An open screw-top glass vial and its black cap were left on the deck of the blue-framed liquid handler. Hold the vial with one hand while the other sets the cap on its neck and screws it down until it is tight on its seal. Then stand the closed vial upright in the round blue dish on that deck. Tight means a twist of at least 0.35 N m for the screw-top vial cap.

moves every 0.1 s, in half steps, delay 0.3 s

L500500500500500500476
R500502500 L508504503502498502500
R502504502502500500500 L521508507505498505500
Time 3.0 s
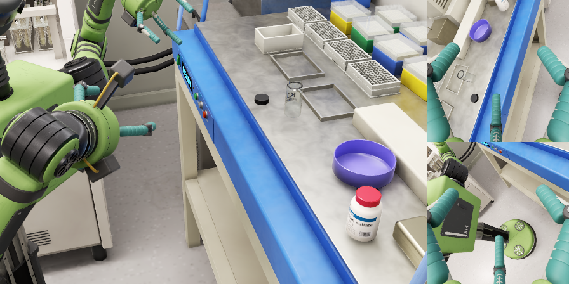C535 R460605417517546587599496483102e407632354 L479615526568544441433505426102e413650585

R503512506506500499500 L545520513515494510500
R505518511510500497500 L572530521522492517500
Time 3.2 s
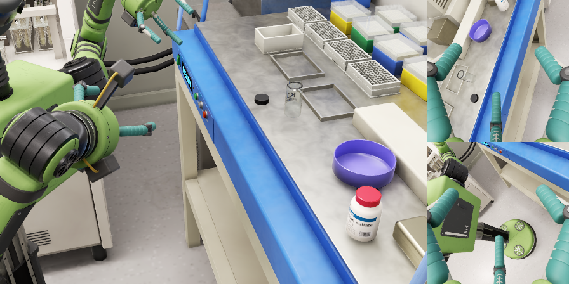C535 R460605417517546587599496483102e407632354 L479615526568544441433505426079e413650585

R504528515515502496500 L595542527530490522500
R508534519519502496500 L609546531533488524500
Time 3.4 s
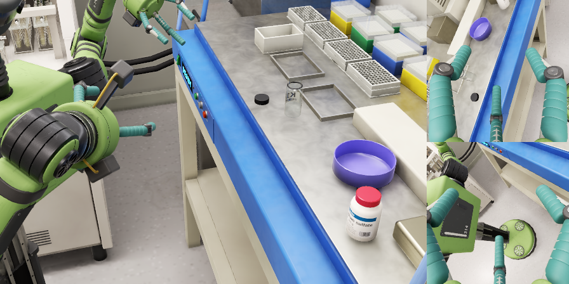C535 R460606417517545588598496483102e407633354 L481616527568547443434505425078e414648586

R507540523523502495500 L613548533537486525500
R509542525525502495500 L613548533537486525500
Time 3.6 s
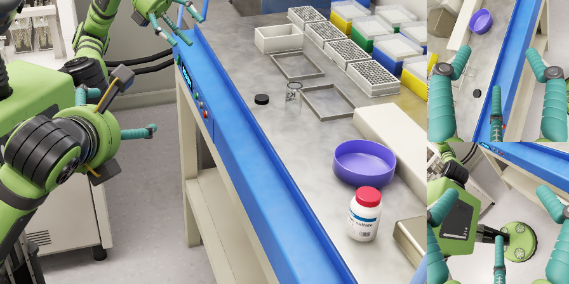C535 R461608418517541589598496483102e407636353 L488620529566555449435507424078e417643587

R509544527525502495500 L613548535537486525500
R509546525525502495500 L613546535537486525500
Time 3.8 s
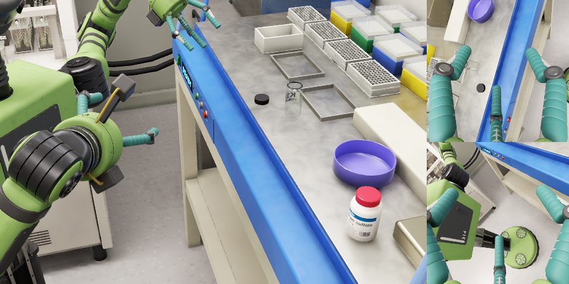C535 R461611420519536592598496482102e405641352 L498623532563564457437510423078e423636587

R509546525525502495500 L615546536537486525500e622466476
R509546525525502495500 L615546536537486525500e635484466
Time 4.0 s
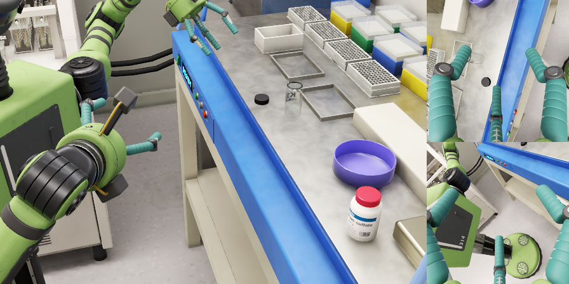C535 R462615422520529594598495481102e404647352 L507627535560573467439514422078e430630587

R509546527525502495500 L615546536537486525500e649510453
R509546527525502495500 L615544536537486525500
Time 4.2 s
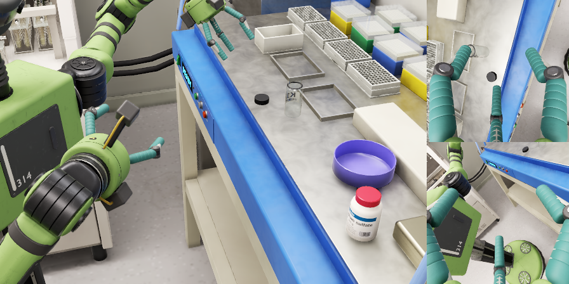C535 R463618424521522595598495480102e402653353 L516631538555580477441518421078e440626585

R507542523521500494500 L599542532532488522500
R506534519519500496500 L578538523526494517500e621566428
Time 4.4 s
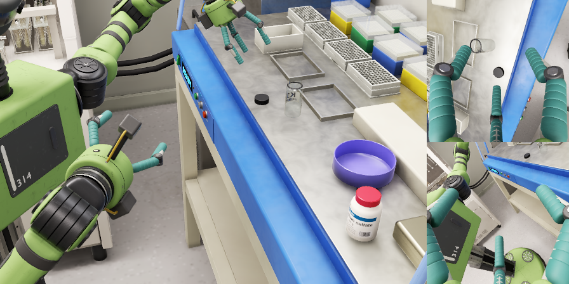C535 R463622427522515597598495479102e401659354 L525635541549586488442522421078e452626582

R504526515515500496500e493530511 L556532519520498514500e577536447
R502522514513502495500e490536513 L545522515519504510500e549510461
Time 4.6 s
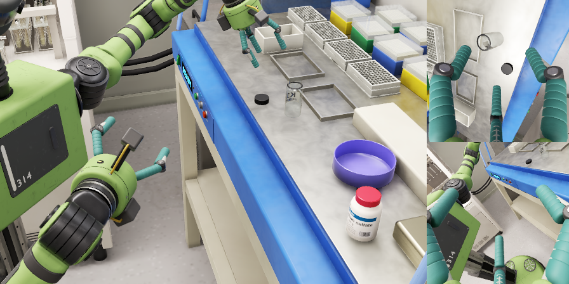C535 R464626429522508597597495478102e400665355 L535638544543590498443526422078e465631576

R500526516515502496500 L537518512519512508500e529498473
R502534520519502496500 L529520509519524506500e518496484
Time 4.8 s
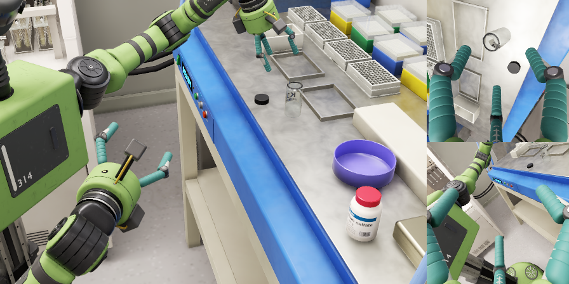C535 R465628430522503597597495478102e399668356 L540642545539592504442527423078e473636571

R507542523523502495500 L523524507519534506500
R509546525523502495500 L519526506517540506500
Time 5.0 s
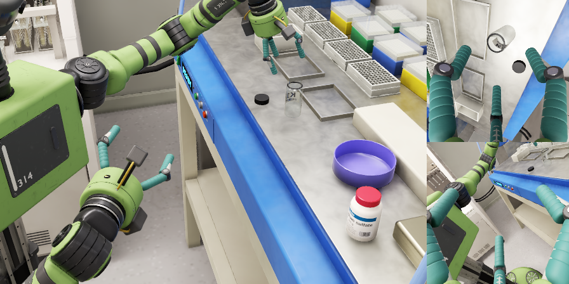C535 R465630431523499597597494477102e398671357 L543643546536593508440530426078e476636568

R509546525525502495500 L515524506515542506500
R507544525523502495500 L513524506515542508500
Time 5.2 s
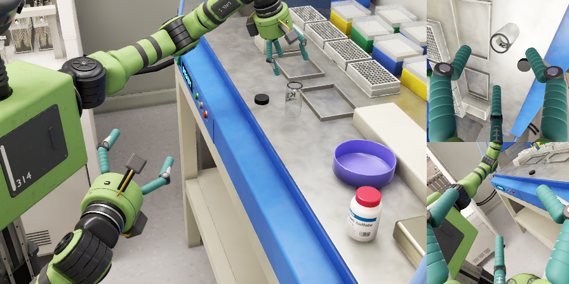C535 R465633433523493597597495476102e397676360 L545645547535593510433532433078e477635567

R505540523523502495500 L512522503513542508500
R506534519519502496500 L512524503515542508500
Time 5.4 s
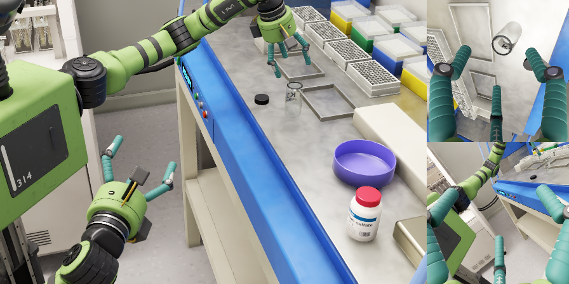C535 R466637435524486596597495475102e395682363 L547647547534593510425534443078e477636567

R507526513514500498500 L512520501511536505500
R505518509508500497500 L510516503510528503500
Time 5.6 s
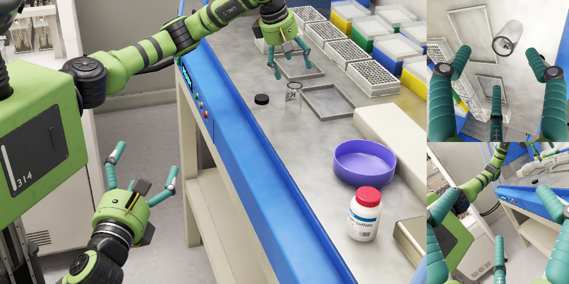C535 R467641437524479595597495475102e394687367 L548649548533594510418534454078e478636567

R501510506504500498500 L506508503506516501500
L502504502504508500500
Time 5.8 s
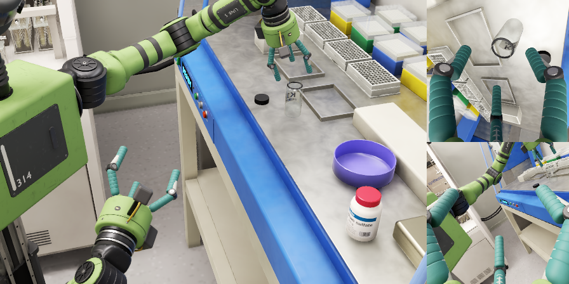C535 R467643438524474593596495474102e393691371 L549651548533594510412534466078e478636567

hold
hold
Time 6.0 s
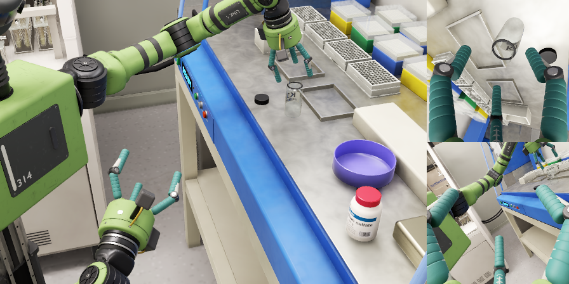C535 R468644439524472593596495474102e393692372 L550652548533594510410534472078e477636567

hold
L500502498500500502491
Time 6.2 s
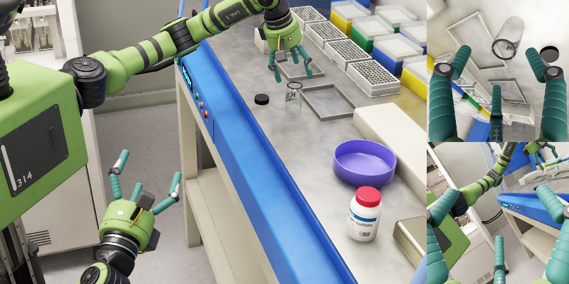C535 R467644439524472593596495474102e393693372 L550652549533594510410534473078e477636567

L500514500498500504500
L502530500497500506500
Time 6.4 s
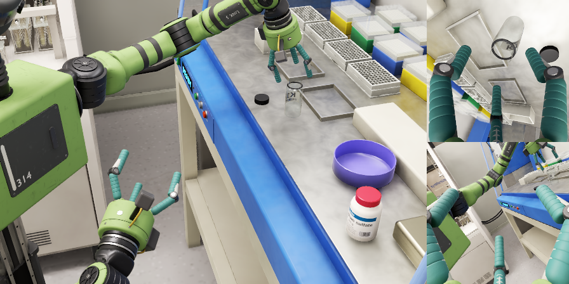C535 R467645439524472593596495474102e393692372 L550652548533594510410534473078e478636567

L502548500497500506500
L502560500
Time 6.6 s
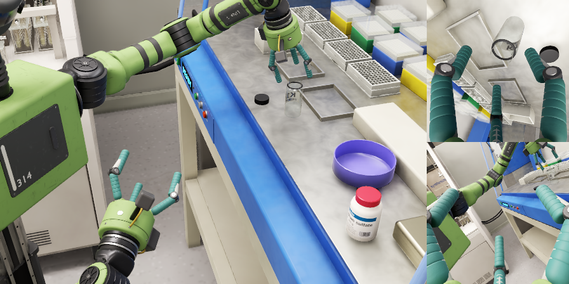C535 R467645439524472593596495474102e393692372 L550653548532594510410533473069e478636567

L502558500
L502550500
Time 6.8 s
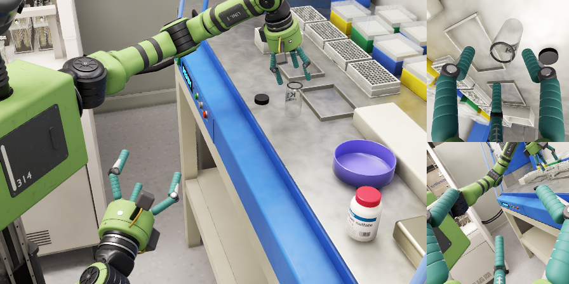C535 R467645439524472593596495474102e393692372 L550656548530595509409532473069e477637567

L500532500
hold
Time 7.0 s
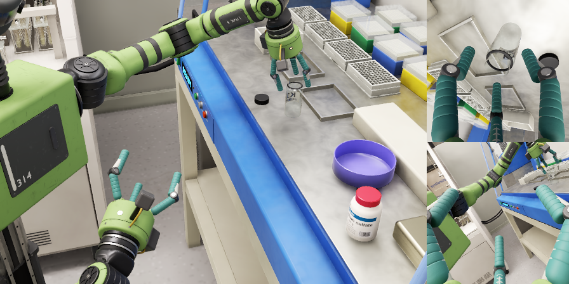C535 R467645439524472593596495474102e393692372 L550661548530595509409531473069e476637569

hold
L500500500500500500460
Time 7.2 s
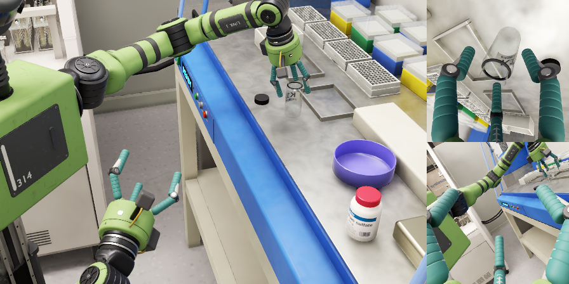C535 R467645439524472593596495474102e393692372 L550665548530595509409531473069e474637570

L500500500500500500460
L500500500500500500460
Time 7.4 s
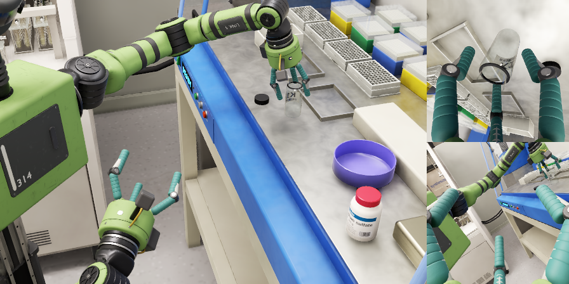C535 R467644439524472593596495474102e393692372 L550665548530595509409531473069e474637570

L500500500500500500460
L500500500500500500490
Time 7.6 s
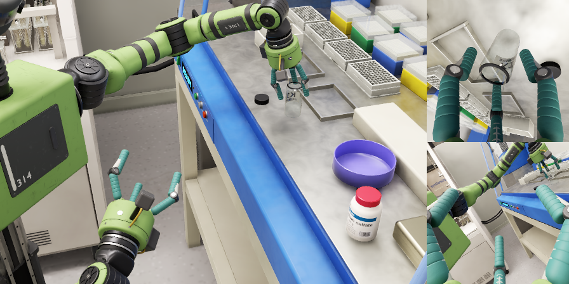C535 R467644439524472593596495474102e393692372 L550665548530595509409531473045e474637570

L500500500500500500490
L500500500500500500490
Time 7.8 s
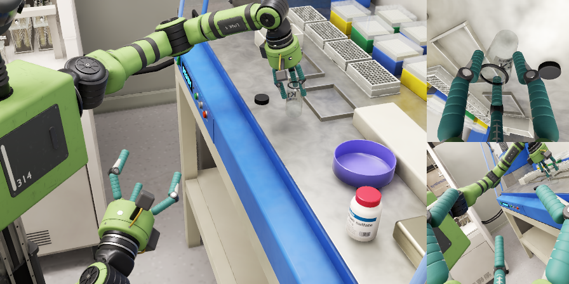C535 R467645439524472593596495474102e393692372 L550665548530595509409531473044e474637570

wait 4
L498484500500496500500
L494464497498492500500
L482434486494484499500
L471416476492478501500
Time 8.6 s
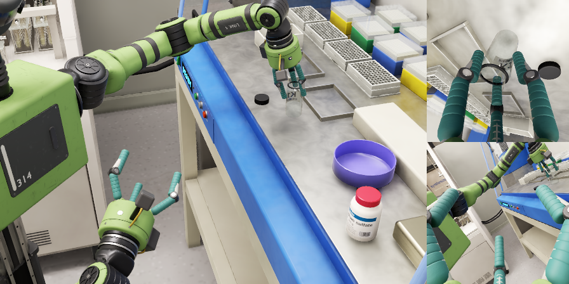C535 R467645439524472593596495474102e393692372 L550665548529595509409531473044e474637570

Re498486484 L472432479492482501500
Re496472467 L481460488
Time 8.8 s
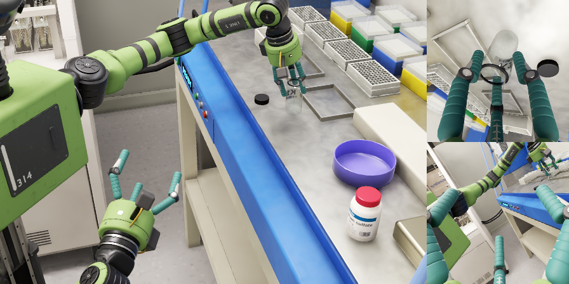C535 R468645439524472593596495474102e393692372 L549661548529595509410531469045e475637569

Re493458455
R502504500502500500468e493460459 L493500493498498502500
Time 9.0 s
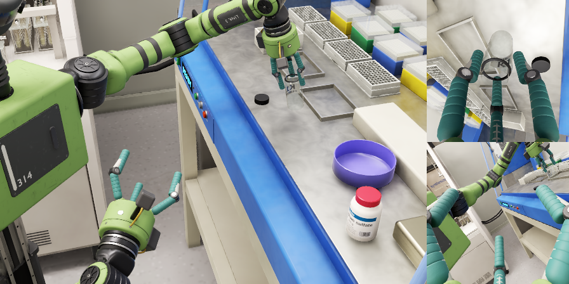C535 R467644439524472593596495474102e393692372 L547654546529595508412530462046e477637567

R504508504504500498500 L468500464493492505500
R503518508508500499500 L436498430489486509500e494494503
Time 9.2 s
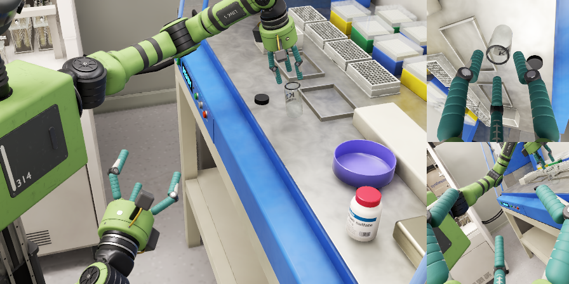C535 R467644439524472593596495474102e392689368 L545652545528596508413529461046e478637567

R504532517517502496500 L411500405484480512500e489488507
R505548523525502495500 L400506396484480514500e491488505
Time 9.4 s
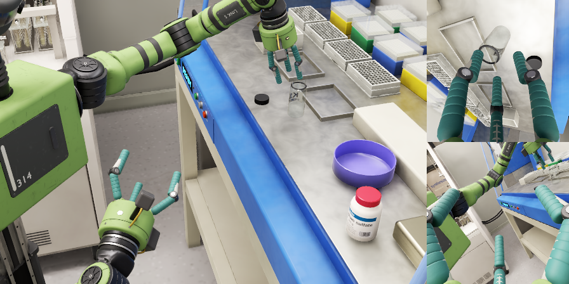C535 R468645439524471593596495474085e392686365 L545652544528596507413528460046e478637567

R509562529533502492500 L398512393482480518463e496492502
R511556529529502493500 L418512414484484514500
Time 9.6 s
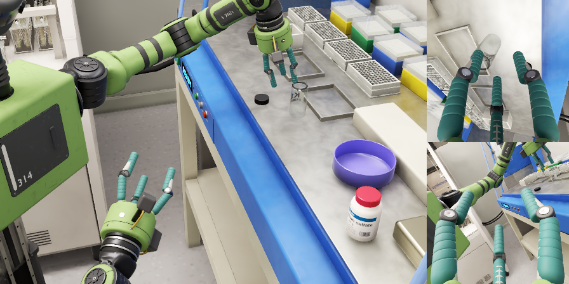C535 R468647440524468592596495473070e392688367 L538652536525597505415524454037e477636568

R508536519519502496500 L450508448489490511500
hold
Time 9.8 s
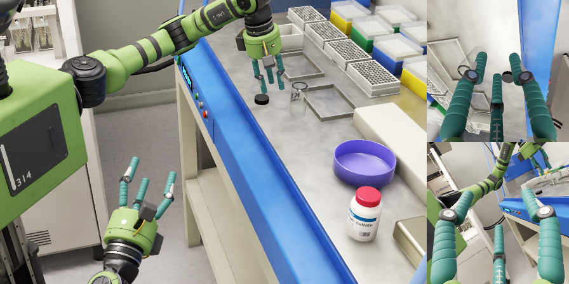C535 R468652442524459588596496472070e391694374 L529653527521598502416519448034e476635568

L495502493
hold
